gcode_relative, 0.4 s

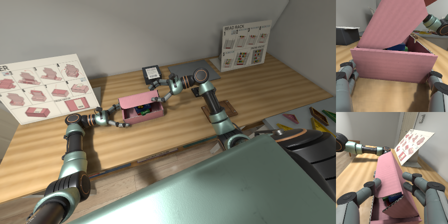R 522 -111 163, 23 92 -31, 96 -16 21, 43, tips 0 -31 146, 12 29 147, -12 30 147. L 560 63 23, -1 -98 -21, -100 1 0, 126, tips 0 75 144, 12 -75 145, -12 -75 145. Base. Head -22 55. Camera 120 -27 583, 53 -21 -82, -37 -93 0

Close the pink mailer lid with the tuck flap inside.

T1 G91 G1 X-1.2 Y2.5 Z-41.4 A-4.0 B-14.0 C5.3 S41.2
T2 G91 G1 X0.0 Y0.0 Z0.0 A0.0 B0.0 C0.0 S117.4
T2 M100 (thumb) 0.0 1.3 -1.1
T2 M100 (index) 0.0 -1.2 -0.1
T2 M100 (middle) 0.0 -1.1 -0.1
